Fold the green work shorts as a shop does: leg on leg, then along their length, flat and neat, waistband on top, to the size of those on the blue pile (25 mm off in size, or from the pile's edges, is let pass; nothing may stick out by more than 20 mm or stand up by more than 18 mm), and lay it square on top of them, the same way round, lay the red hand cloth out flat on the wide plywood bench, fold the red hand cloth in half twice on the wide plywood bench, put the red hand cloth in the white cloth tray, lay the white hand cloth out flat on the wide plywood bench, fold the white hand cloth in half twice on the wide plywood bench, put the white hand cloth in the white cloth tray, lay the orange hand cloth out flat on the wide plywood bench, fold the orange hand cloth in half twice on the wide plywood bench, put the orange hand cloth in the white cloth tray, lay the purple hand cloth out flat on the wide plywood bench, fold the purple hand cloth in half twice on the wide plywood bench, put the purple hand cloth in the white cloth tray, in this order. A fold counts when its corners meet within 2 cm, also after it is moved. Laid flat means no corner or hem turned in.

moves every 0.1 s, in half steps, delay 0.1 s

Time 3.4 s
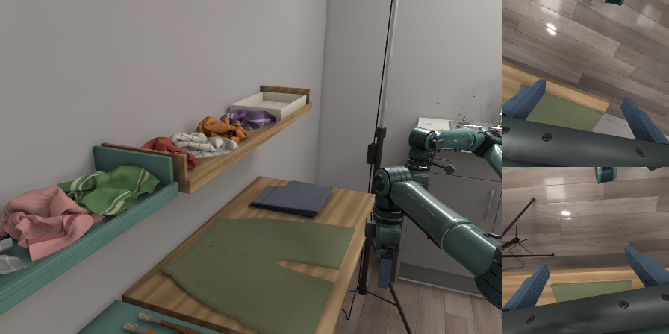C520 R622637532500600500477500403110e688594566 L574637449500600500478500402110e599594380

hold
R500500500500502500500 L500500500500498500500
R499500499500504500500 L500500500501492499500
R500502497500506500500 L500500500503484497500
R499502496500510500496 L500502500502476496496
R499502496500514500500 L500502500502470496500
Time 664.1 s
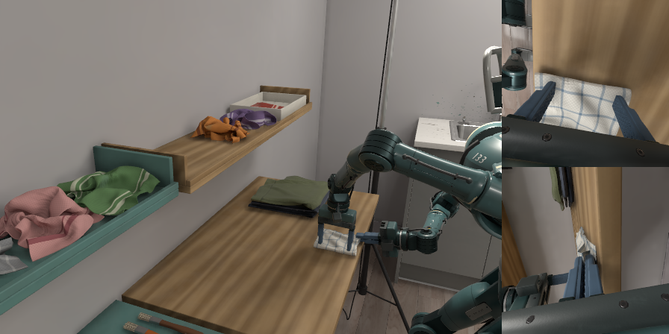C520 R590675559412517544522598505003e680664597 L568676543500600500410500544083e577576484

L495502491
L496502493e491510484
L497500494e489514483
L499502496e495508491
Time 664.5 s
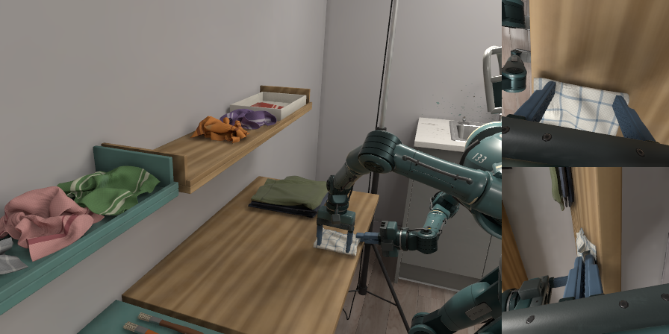C520 R590675559412517544522598505003e680663597 L567676541499600500410500544083e576577482

L499500499e499502499
hold
L500500500
hold
hold
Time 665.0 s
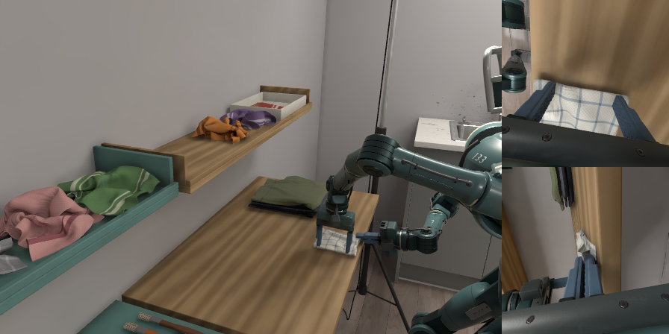C520 R590675559412517544522598505003e680663597 L567676541500600500410500544083e575578481

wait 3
L500504500
hold
L500506500
L500506500
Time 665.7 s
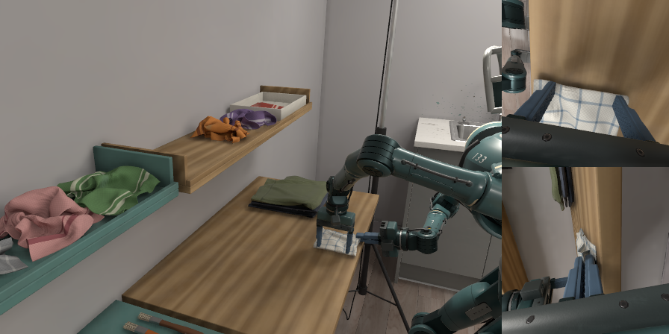C520 R590675559412517544522598505003e680663597 L567677541499600500410499544083e575578481

L500506500
hold
L500502500
L500502500
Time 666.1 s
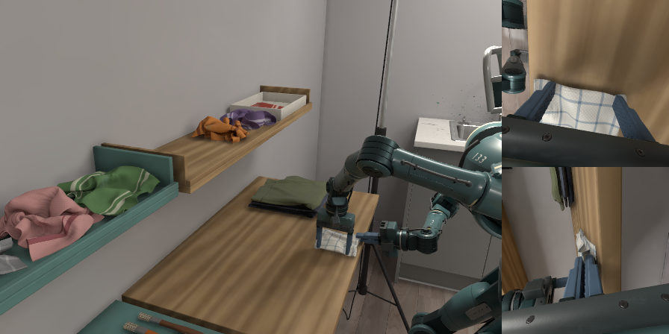C520 R590675559412517544522598505003e680663597 L566678541499600500410499544083e575579481

hold
hold
hold
R500500500500500500510 L500502500
R500498500500500500506
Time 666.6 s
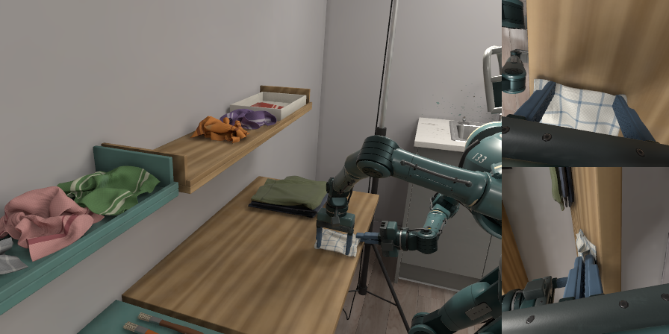C520 R590675559412517544522598505003e680663597 L567678541500600500410500544083e575579481

R500498500 L500504500
R500500500500500500503
R500498500 L500504500
R500500500
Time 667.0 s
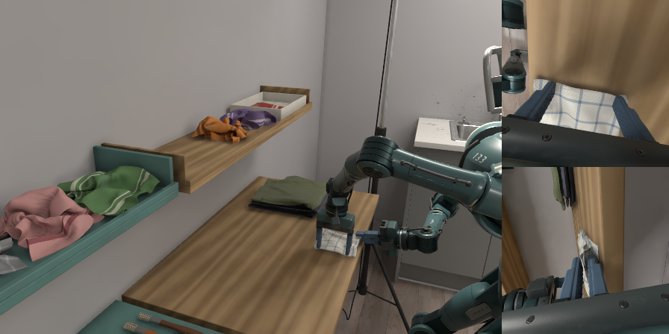C520 R590674559412517544521598505010e680663597 L567678541500600500410500544083e575579481

hold
L500504500
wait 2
R501500504
R505500509
R514500515
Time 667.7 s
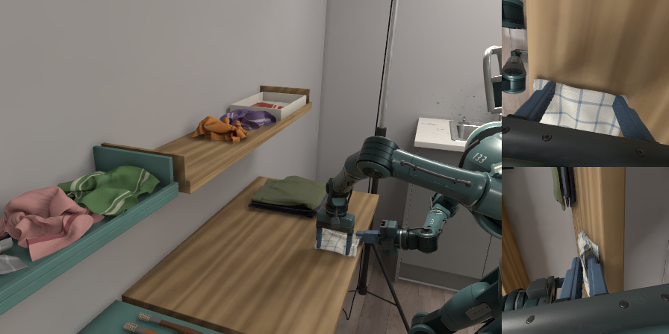C520 R591674559412517544521598505010e680663598 L567678541500600500410500544083e575579481

R518498519500500497500
R521498519
R524500516500500500503
R527500511
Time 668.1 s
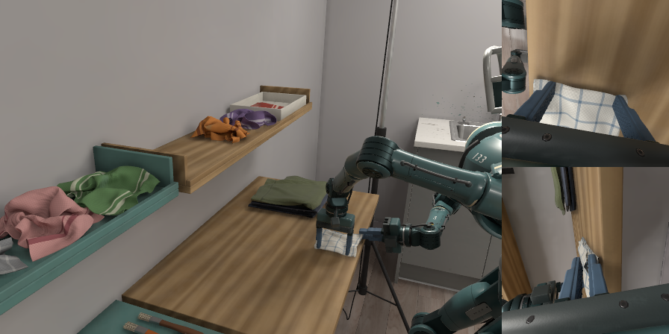C520 R595674563412518544522597505010e683662601 L567678541500600500410500544083e575579481

R528500507500500500508
R527500499
R526502492500500500509
R523504487
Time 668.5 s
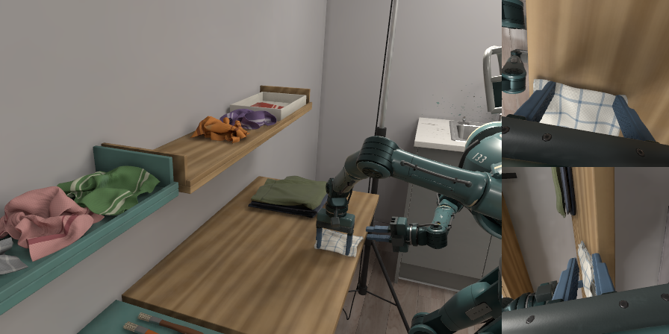C520 R601674564412518544522597505025e688661603 L567678541500600500410500544083e575579481

R522506485500500500503
R516504485
R509502489
hold
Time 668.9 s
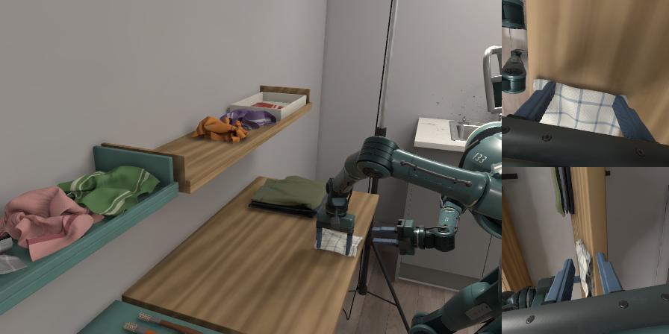C520 R605675561412518544522597505033e691662602 L567678541500600500410500544083e575579481

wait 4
R499500499
hold
hold
hold
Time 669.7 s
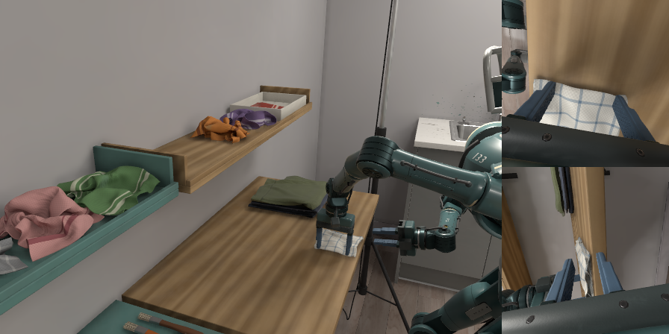C520 R605675560412518544522597505033e691662601 L567678541500600500410500544083e575579481

L500498500500500500500
L500494500
L499486499
L499478499
L500474500
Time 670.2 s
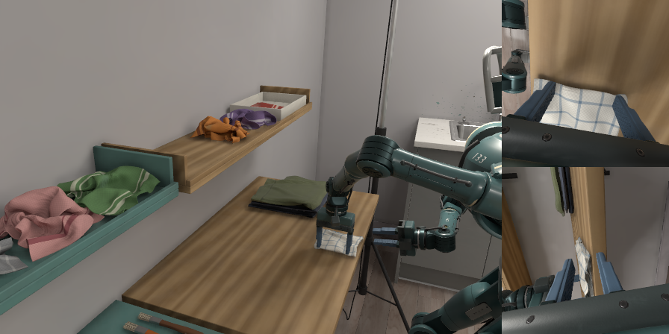C520 R605675560412518544522597505033e691662601 L566677541500600500410500544083e575578481

L500472500500502500494
L497474500500512500500
L493476498500522500491
L486476497500528500500
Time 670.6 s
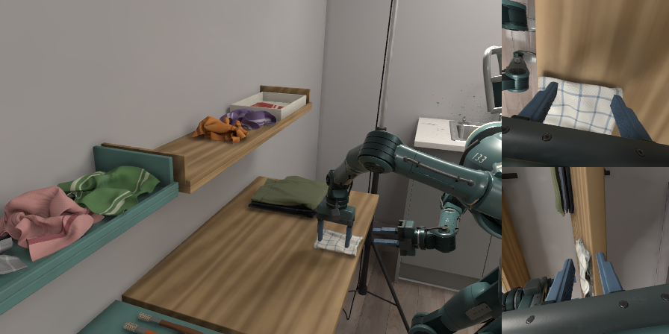C520 R605675560412518544522597505033e691662601 L566671541500600500412500547077e575575479

L479476495500530500493
L475478494500530500500
L469480490500530500494
L464480490500530500500
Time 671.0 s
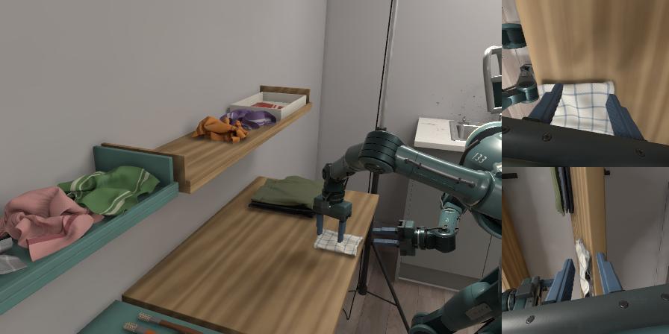C520 R605675560412518544522597505033e691662601 L562666540500600500425500566063e574574475

L466482490500526500500
L473488492500520500500
L482492495500514500500
L490496498
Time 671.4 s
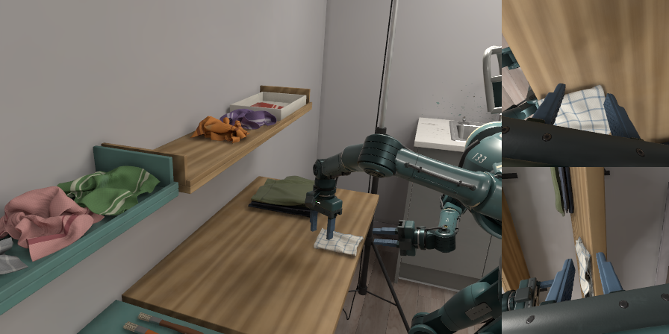C520 R605675560412518544522597505033e691662601 L555662538500600500439500579057e573575472

L497500500500500500497
L500500500500500500497
hold
hold
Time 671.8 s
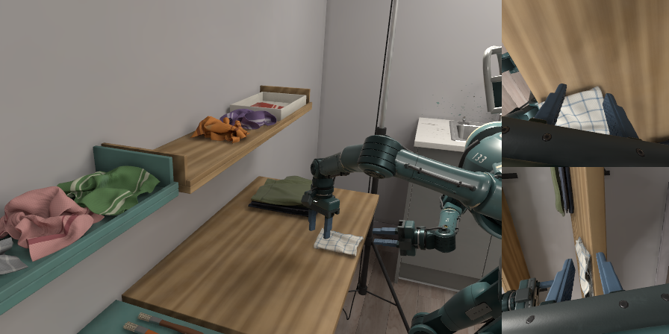C520 R605675560412518544522597505033e691662601 L554661537500600500441500581054e573576472

hold
hold
hold
L501502501
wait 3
L507500502500504500500
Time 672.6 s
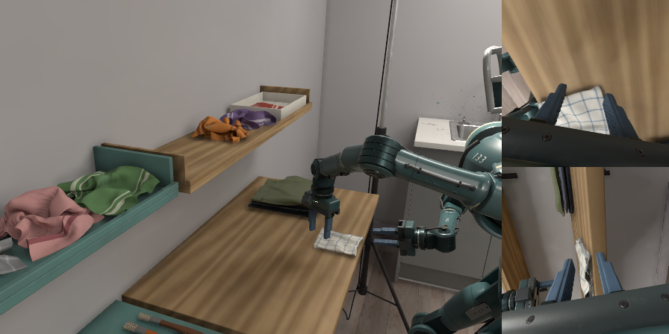C520 R605675560412518544522597505033e691662601 L554662537500600500441500581054e573576472

L514500503500510500500
L524500508500520500500
L532500514500528500500
L536500515500532500500
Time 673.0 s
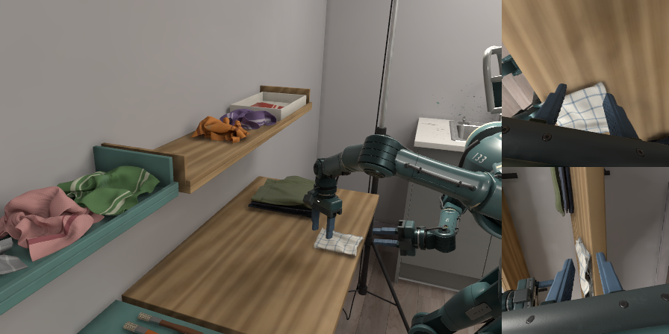C520 R605675560412518544522597505033e691662601 L557662538500600500448500586054e573575472

L536502515500532500500
L533502515500534500500
L532504514500534500500
L531504515500532500500
